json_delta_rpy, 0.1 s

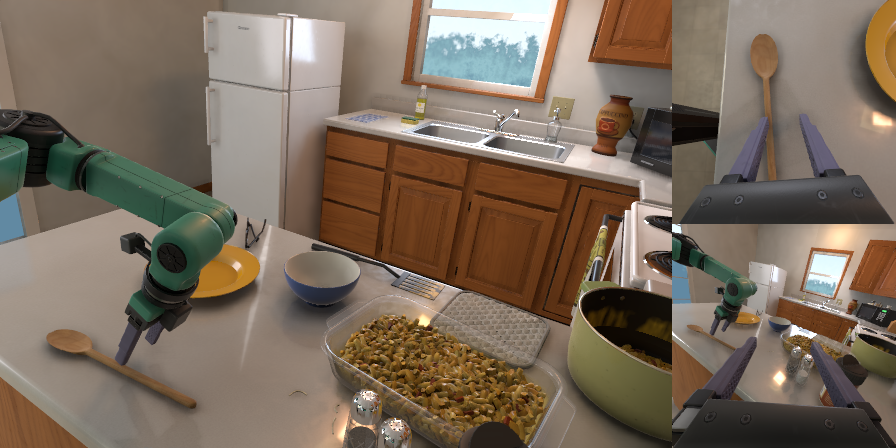R 411 -33 206, 27 96 -7, 96 -26 12, 80. L 240 353 35, -37 31 -88, 64 77 0, 45. Camera 364 -259 498, 25 89 -39, 97 -23 8

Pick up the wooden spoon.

{"right": {"position": {"x": 0.0, "y": -0.1, "z": 0.0}}, "left": {"position": {"x": -17.7, "y": 3.2, "z": -1.0}, "rotation": {"roll": 0.2, "pitch": -0.3, "yaw": 0.4}, "grip": 0.53}}
